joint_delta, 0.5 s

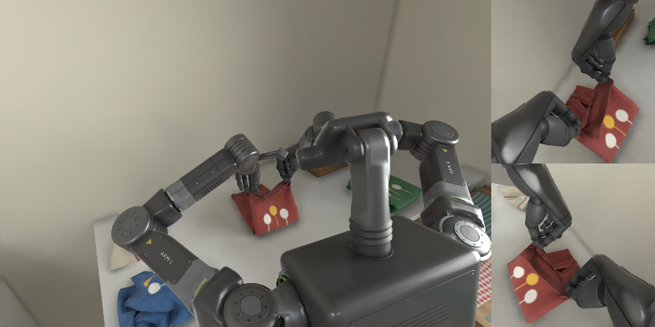R joints 125 41 -90 107 -89 64 -145, 536 -70 147, -6 6 -100, 80 60 -1, 0, tips 13 45 123, 22 48 125, 3 55 126, -13 47 122, -28 49 109. L joints 107 33 -65 113 71 -90 56, 516 52 146, -4 -6 -100, -93 36 2, 0, tips 15 -42 124, 22 -49 125, 5 -51 125, -12 -47 121, -28 -49 109. Torso joints 114. Base. Camera -154 299 675, 82 -27 -51, -34 -94 -5

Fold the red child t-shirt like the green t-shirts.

R486439494380532535484500t507532481i497481490m502488494r500500500l500500500 L482488510396543528402500t505466481i497521490m500510495r500500500l500500500 B500500500
